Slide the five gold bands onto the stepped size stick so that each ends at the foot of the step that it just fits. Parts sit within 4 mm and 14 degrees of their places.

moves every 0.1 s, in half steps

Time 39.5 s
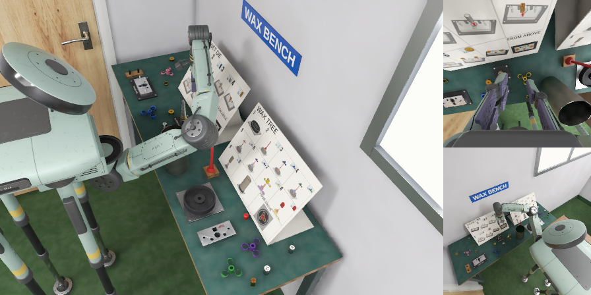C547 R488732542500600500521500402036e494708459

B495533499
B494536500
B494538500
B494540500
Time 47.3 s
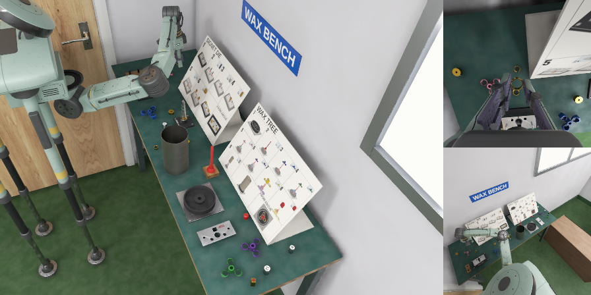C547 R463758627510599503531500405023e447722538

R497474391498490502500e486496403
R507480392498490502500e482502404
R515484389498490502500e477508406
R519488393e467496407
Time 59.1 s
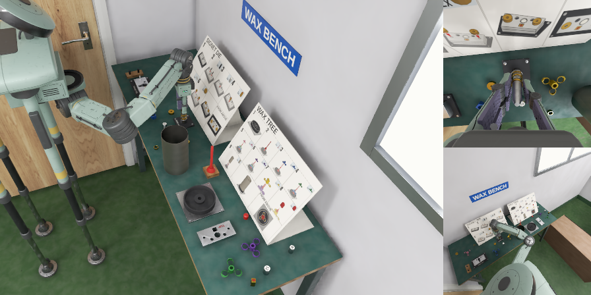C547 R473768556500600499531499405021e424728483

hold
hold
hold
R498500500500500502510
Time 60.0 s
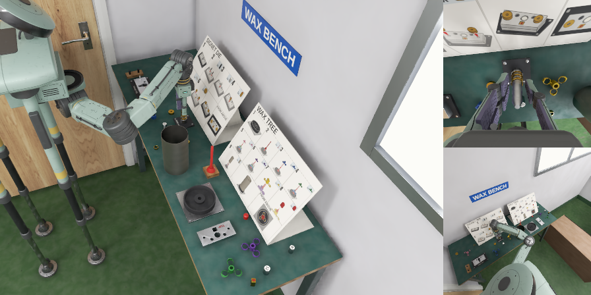C547 R473769556500600499531499405031e424729483

R500492500
R500478500
R500452500
R500422500e497462514
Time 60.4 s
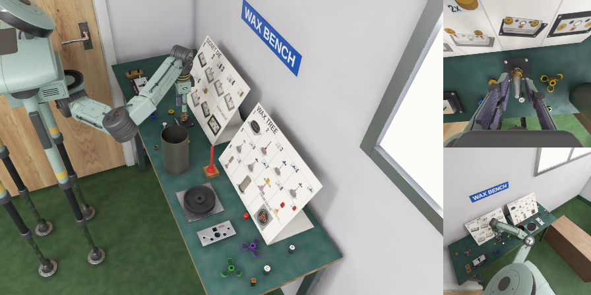C547 R473764556500600499531499405031e424727484

R500400502500502500500e494446522
R498390506500506498500e494440528
R488392523500510498500e497440534
R476404546500514498500e500438544
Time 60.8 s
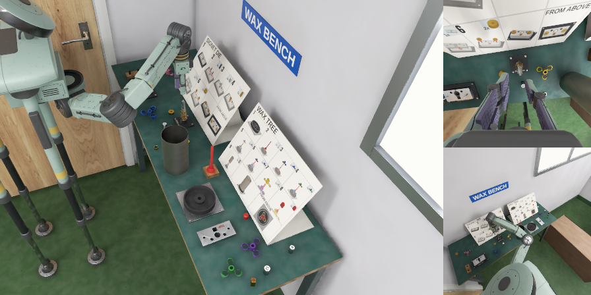C547 R471739559501600500526499403032e423715490

R468428570500520498500e504442552
R467448590500526498500e507446561
R470470602500528498500e515456565
R473490612500532496500e532480573
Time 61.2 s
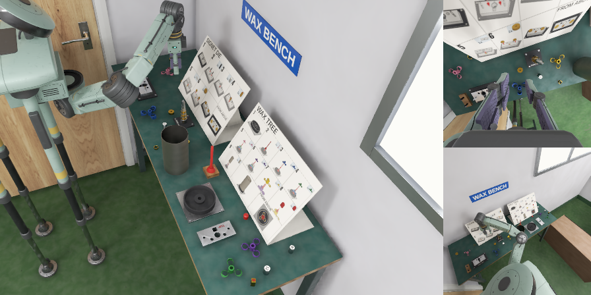C547 R464729578503600499507499400032e425703502

R481508613500534496500e540496575
R491524610502534496500e546512580
R497536608502536496500e540512579
R504548601500534496500e540522579
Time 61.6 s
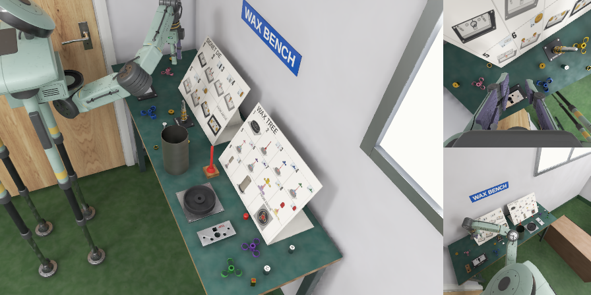C547 R462735602505600498482499402032e434704519

R508560595500534496500e540532575
R511574589500532496500
R514584577500528496500
R515590567500522496500
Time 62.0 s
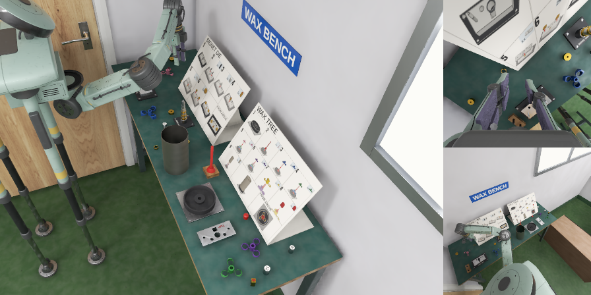C547 R464750620507600495461499408032e441710535

R513596557500518496500
R512600547502512498500e520536532
R507590533502506498500
R504572520
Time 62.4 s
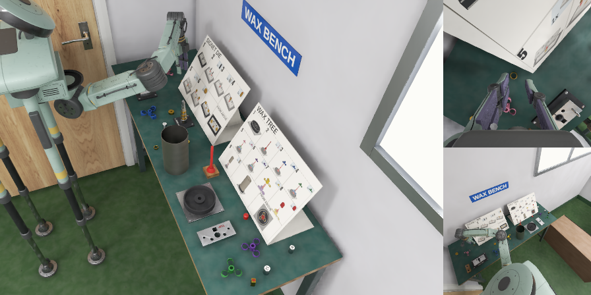C547 R466767628508600495454499411032e445717543

R503556512
R504536506
R500520502
hold
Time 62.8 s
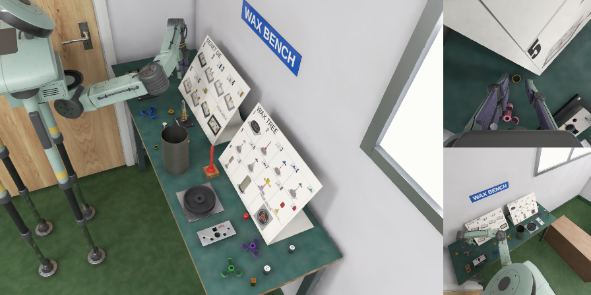C547 R466776630508600495454500411032e447722544

R500502500
hold
hold
R502512500
R502526500
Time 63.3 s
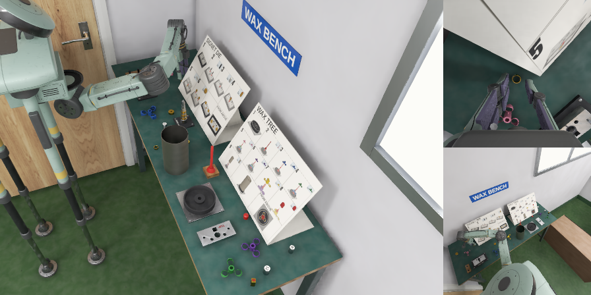C547 R467777630508600495454500411032e447722544

R500536500
R500536500e504512498
R500526500e502506498
R500516500500502500468e502506500
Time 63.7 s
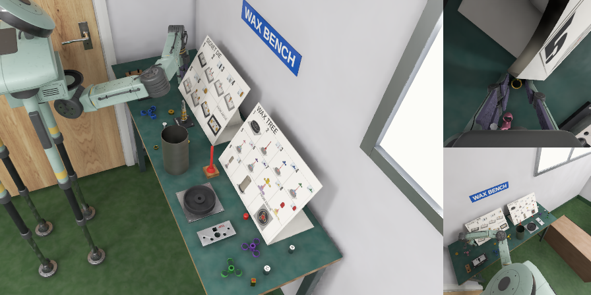C547 R467784630508600495454500411032e448725544

R500508500e500502500
hold
hold
hold
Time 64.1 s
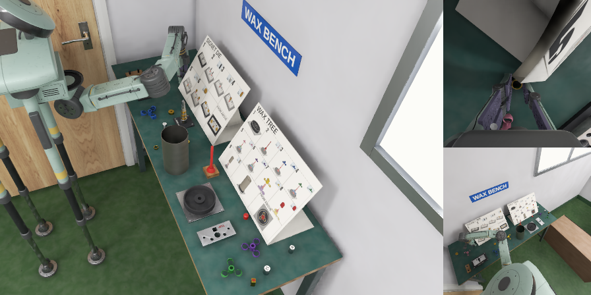C547 R467785630508600495453500412020e448725544

hold
hold
R500486500
R498466498
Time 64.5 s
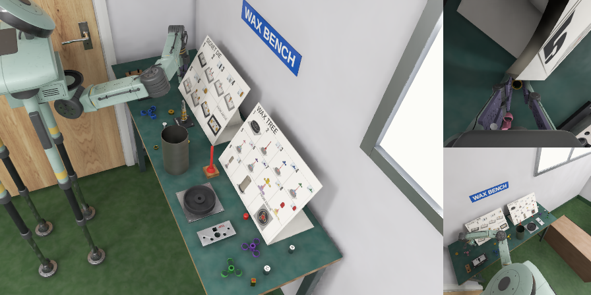C547 R467783630508600495453500412019e448725544

R495436492
R489412481500498500500e485458487
R483400467500490502500e480450472
R480398452500482502500
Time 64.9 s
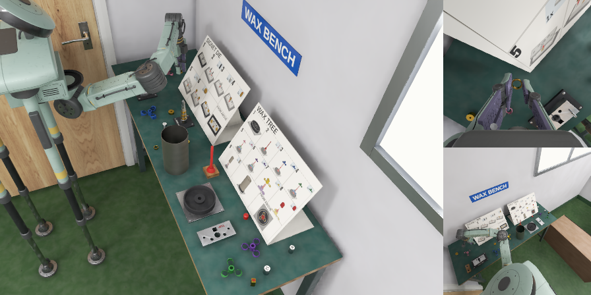C547 R465768626508600496455500410019e445717540

R481410436498472500500
R484426424498466500500
R490442419498462500500
R496456419498462502500e482496428
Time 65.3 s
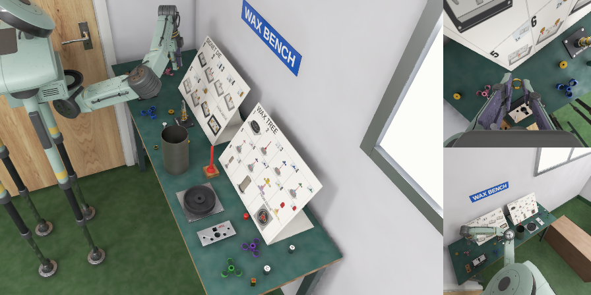C547 R461750609510600498481500402019e441712526

R505468416498460502500e482504426
R511476417500462502500e484516428
R519484409500460502500e484526426
R523492408498462500500
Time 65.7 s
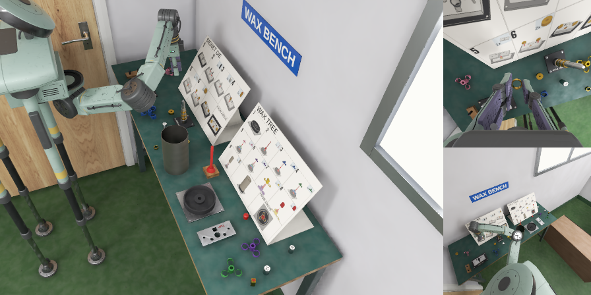C547 R464745591509600501509500400019e437715510

R528500400498464500500e476530426
R531506392498468500500e458514418
R531512394500478500500e454510424
R524516404498486500500e451504432
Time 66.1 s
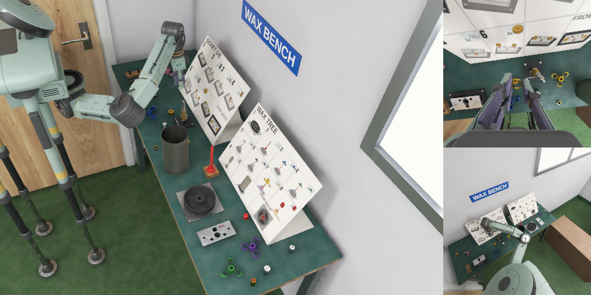C547 R470747569509600503529500404019e430720494

R519518417e452496444
R511514435e461496459
R508510456500500500500e476504472
R504506474
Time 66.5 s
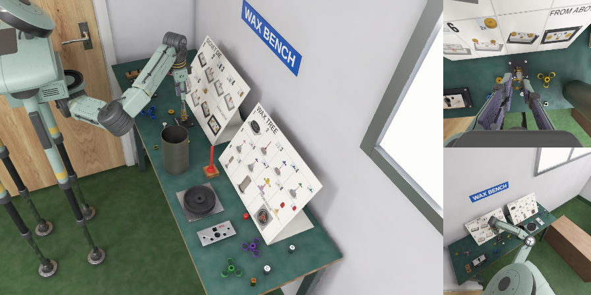C547 R472749557508600503531500405019e422720484

R501504488
hold
hold
hold
R500508502
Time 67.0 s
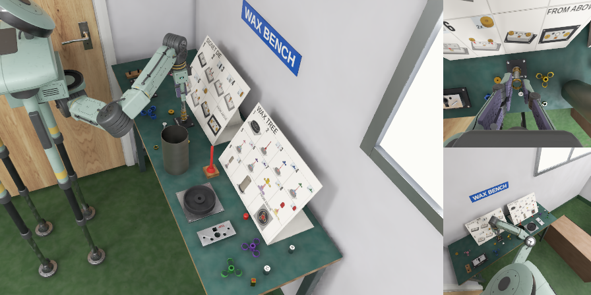C547 R472750556508600502531500405019e421721483

R500520502
R500532500
R500536498
R500536498
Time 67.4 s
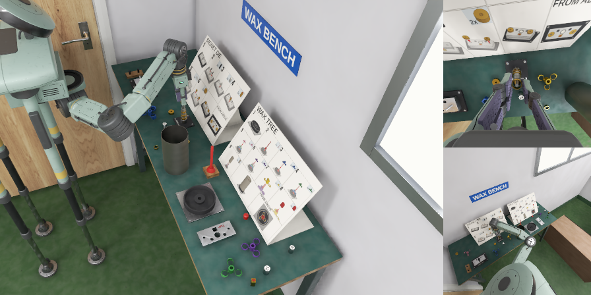C547 R472757556509600502531500405019e421724482

R500530500
R500528500
R500524500
R500520500
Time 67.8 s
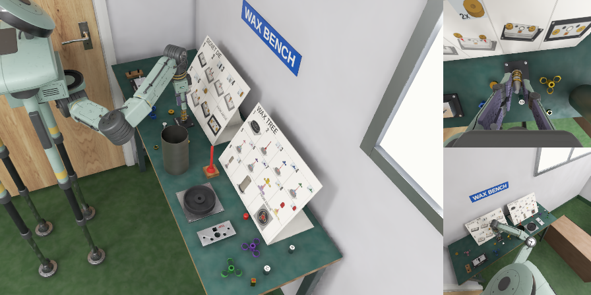C547 R473762556509600502531500405019e422727481

R498514500e498500498
hold
R498502500
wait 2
R498502500500500500510
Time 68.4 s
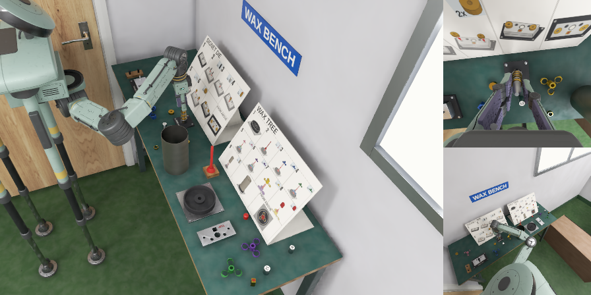C547 R473763556509600502531500405019e421727480

hold
hold
hold
hold
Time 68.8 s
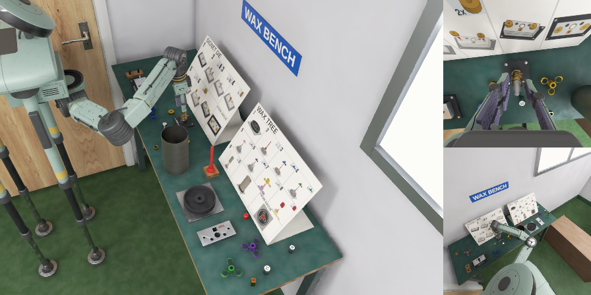C547 R472764556509600502531500405029e421728480

hold
R500492500
R500478500
R500456500
R500434502
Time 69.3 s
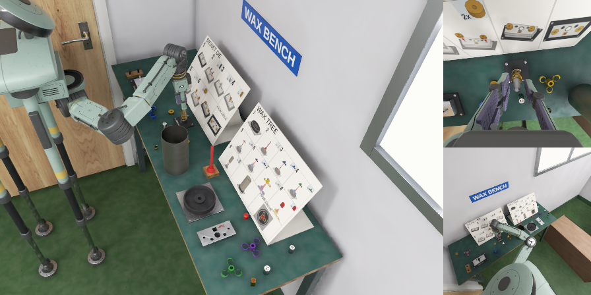C547 R472759556509600503531500405029e421726481

R495430492e491464509
R482446472500498502500e479476492
R468472447498496504500e460492469
R454500426498496504500e430488448
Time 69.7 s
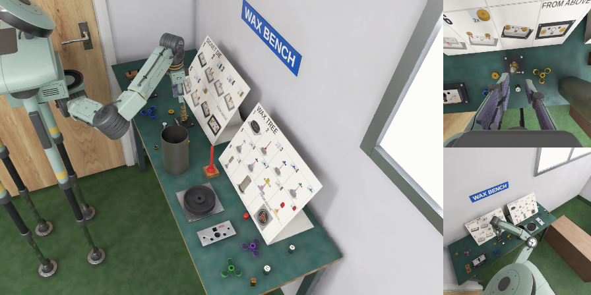C547 R470748552508600503532500405029e417721480

R445524415498494506500e417502437
R443538415498492506500e412508441
R444550417497492508500e410512447
R448556422497494508500e415520453
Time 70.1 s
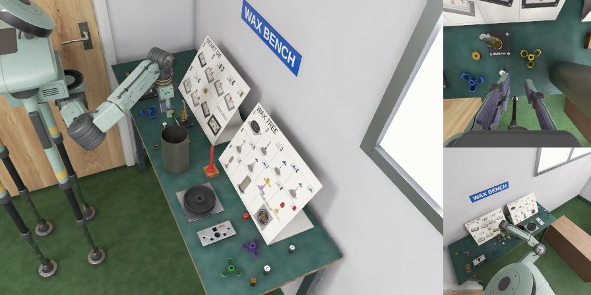C547 R459753535505600501536499407029e398722467

R452564426497494508500e413512461
R461568437498494506500e424516468
R468566449e444528475
R479558466e463534481
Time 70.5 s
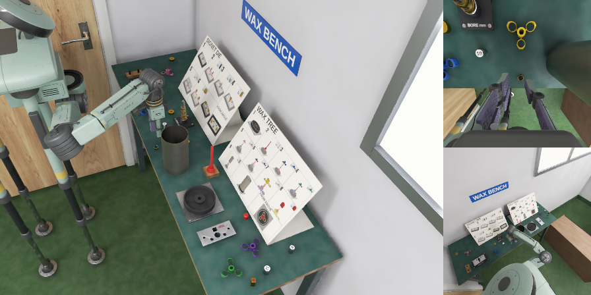C547 R448769519500600500540500408029e383727460

R487546481
R493530489
R496516494
R498506498
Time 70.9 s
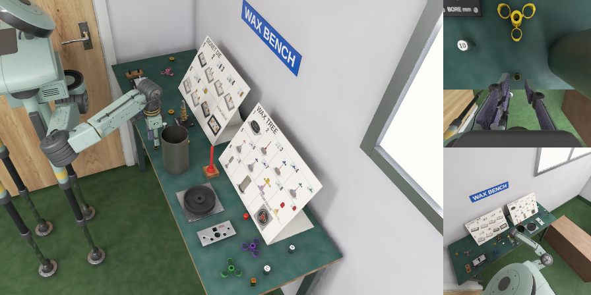C547 R446776516500600500540500408029e379731458

hold
hold
R502514500
R502528500
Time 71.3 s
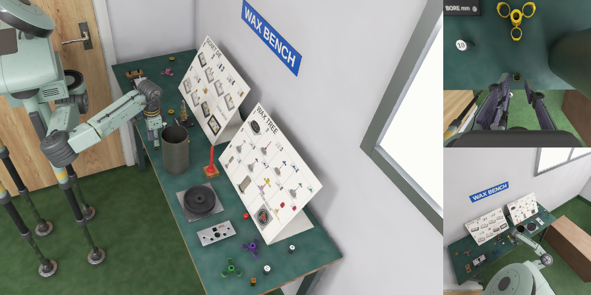C547 R446777516500600500540500408029e379732458

R502536500
R500534500
R500526500
R500516500500500500470
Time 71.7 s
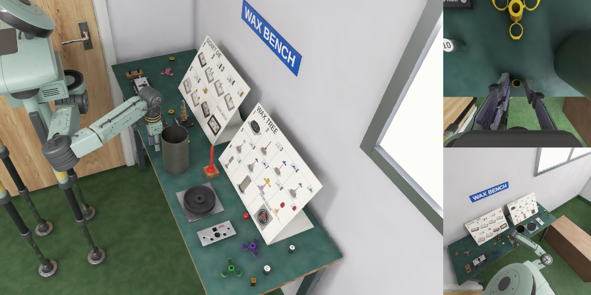C547 R447784516500600500540500408029e380735457

R500508500e498496500
R500506500
hold
hold
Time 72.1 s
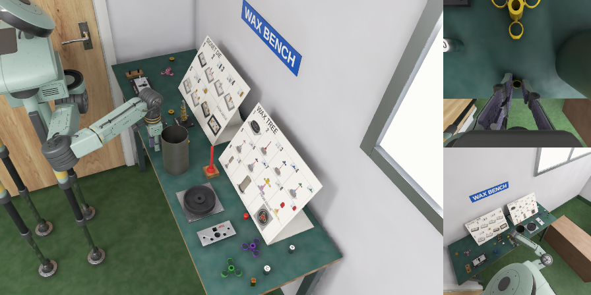C547 R447785516500600500540500408018e379735457

hold
hold
R500486500
R502468502
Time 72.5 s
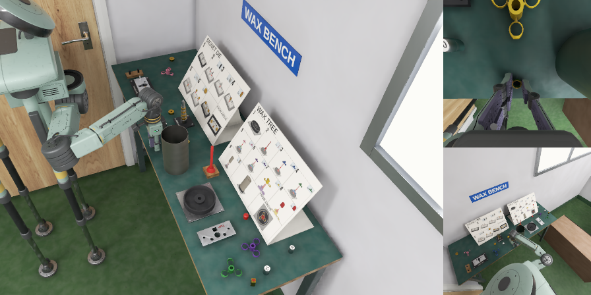C547 R447784516500600500540500408017e379735457

R505440508
R511416517e523454518
R520404532e536440527
R529406544e551440534
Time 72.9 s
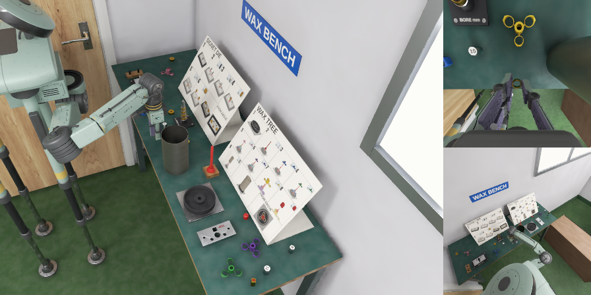C547 R449768520500600500540500408017e383726460

R539414559e565440543
R547426570e576450550
R552444578e586468553
R555458585e594486556
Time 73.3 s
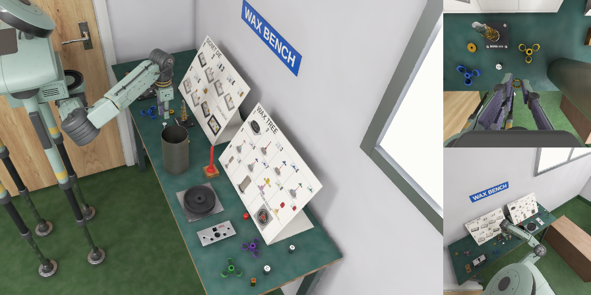C547 R458752534500600499540500408017e399716470

R555476587
R554490583
R547500568
R538506553
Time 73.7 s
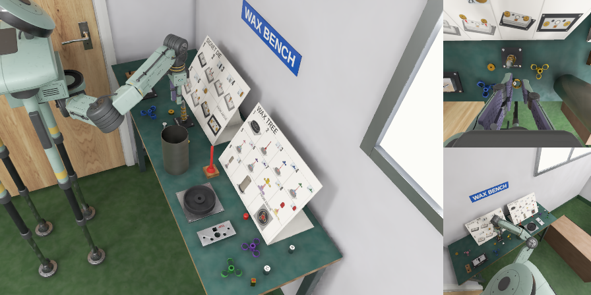C547 R469749550499600499540499408017e416713483

R525508536
R514506521
hold
R502500502
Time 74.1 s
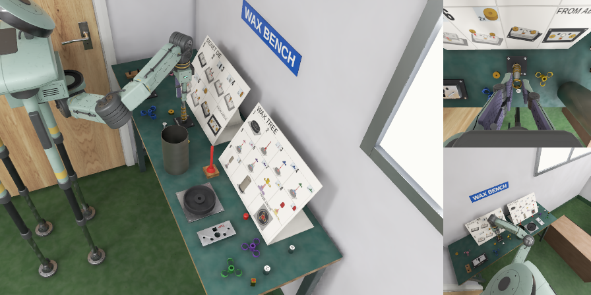C547 R473750556500600499540499408017e420714487

hold
hold
R500510500
R500520500e498504496
R500526500e498506494
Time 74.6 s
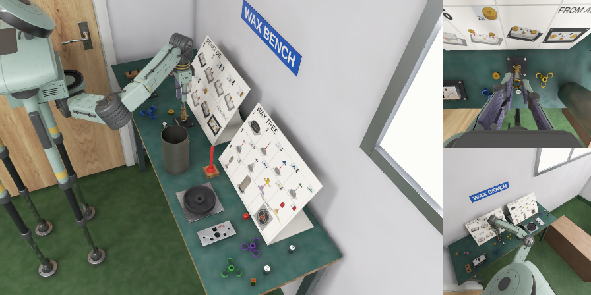C547 R473752556500600499540499408017e420714486

R498526500e500508494
R498526500e500510494
R500524500
R500518500
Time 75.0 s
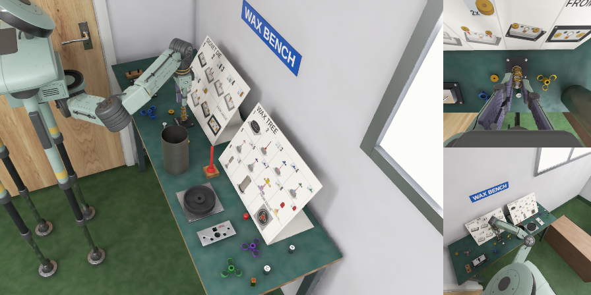C547 R473757556500600500540499408017e420716485

R500512500
hold
R500502500
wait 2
R500502500500500500516
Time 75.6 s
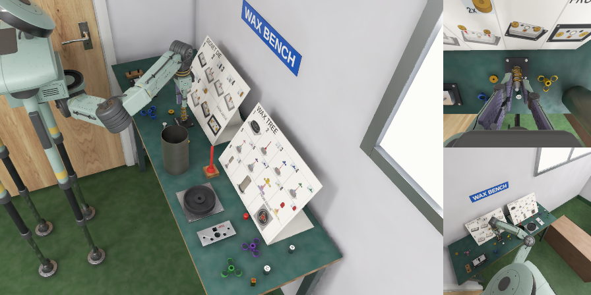C547 R473759556500600499540499408017e420717485

hold
hold
hold
hold
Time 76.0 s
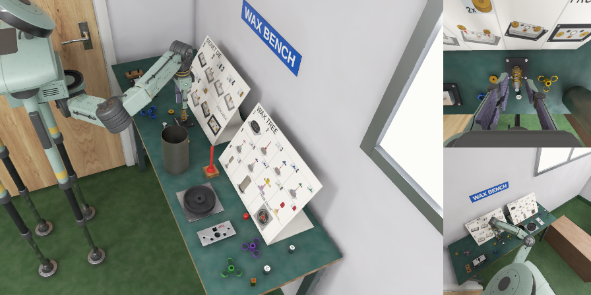C547 R473759556500600499540499408033e420717485

hold
R500492500500500500536
R498480500
R488464495
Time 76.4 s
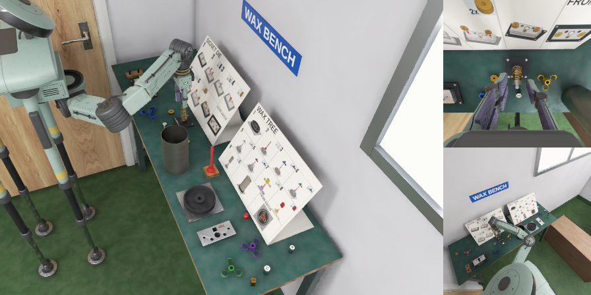C547 R472756556500600499540499408040e420716485

R471450488
R452452478e462476479
R432468470e449484466
R428484468e447494462
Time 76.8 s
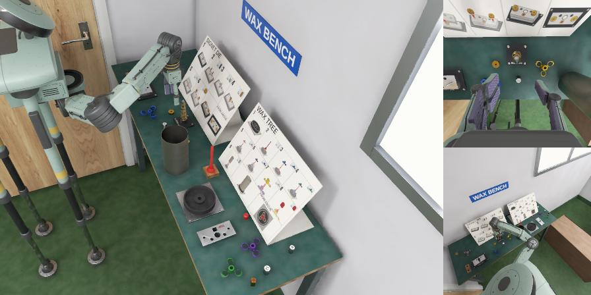C547 R461748551501600500540499408069e413712481

R438494473e463512465
R453500480e480520474
R471502488
R485500493
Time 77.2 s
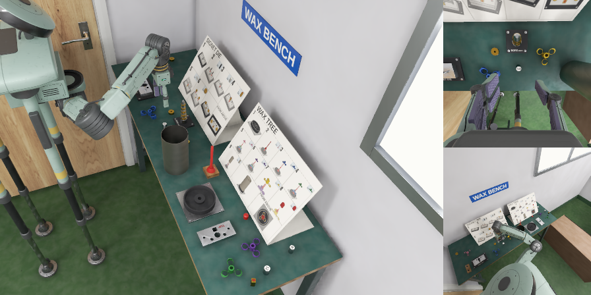C547 R453748547501600500540499408069e407715475

hold
hold
R500502500
hold
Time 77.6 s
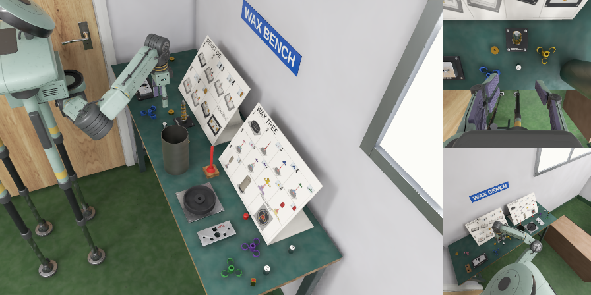C547 R452748547500600499540499408069e406715475

hold
hold
hold
hold
